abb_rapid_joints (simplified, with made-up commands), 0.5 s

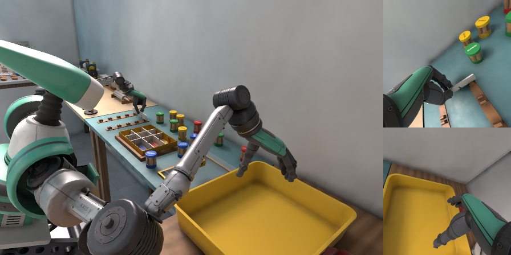R joints 141 80 -86 98 -107 95 -139, 551 -471 189, 0 0 -100, 87 -50 0, 96, tips 15 -12 123, 21 106 124, 4 106 125, -13 107 122, -28 104 102. L joints 121 80 -89 91 81 -64 16, 623 465 41, 0 1 -100, -100 -7 0, 0, tips 15 -38 124, 24 -52 126, 6 -52 125, -10 -40 64, -21 -40 57. Torso joints 78. Base. Camera 81 -819 541, 53 75 -39, 83 -56 4
T_ROB_R: MoveAbsJ [141.1,80.2,-85.9,97.9,-107.3,95.3,-138.6], v10, fine, tool0;
T_ROB_R: g_MoveTo 96.0;
T_ROB_R: Set_thumb [15.0,-12.0,123.1];
T_ROB_R: Set_index [21.1,105.7,124.2];
T_ROB_R: Set_middle [4.0,106.3,125.3];
T_ROB_R: Set_ring [-12.5,106.7,121.6];
T_ROB_R: Set_little [-28.1,104.4,102.2];
T_ROB_L: MoveAbsJ [121.1,79.8,-89.2,90.6,81.3,-64.3,16.4], v10, fine, tool0;
T_ROB_L: g_MoveTo 0.0;
T_ROB_L: Set_thumb [15.2,-38.1,124.1];
T_ROB_L: Set_index [23.5,-51.9,125.6];
T_ROB_L: Set_middle [6.0,-52.2,125.0];
T_ROB_L: Set_ring [-10.2,-40.4,63.8];
T_ROB_L: Set_little [-21.4,-39.5,57.5];
Set_torso [77.9];
Set_base [0.0,0.0,0.0];

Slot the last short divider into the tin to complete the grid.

T_ROB_R: MoveAbsJ [141.2,80.1,-85.9,97.9,-107.3,95.4,-138.6], v10, fine, tool0;
T_ROB_L: MoveAbsJ [129.3,77.9,-89.1,93.3,86.0,-71.9,13.3], v150, fine, tool0;
T_ROB_L: Set_thumb [16.2,-49.8,120.3];
T_ROB_L: Set_index [22.2,-45.1,123.0];
T_ROB_L: Set_middle [5.7,-47.9,123.0];
T_ROB_L: Set_ring [-10.1,-40.8,58.4];
T_ROB_L: Set_little [-20.7,-40.5,53.6];
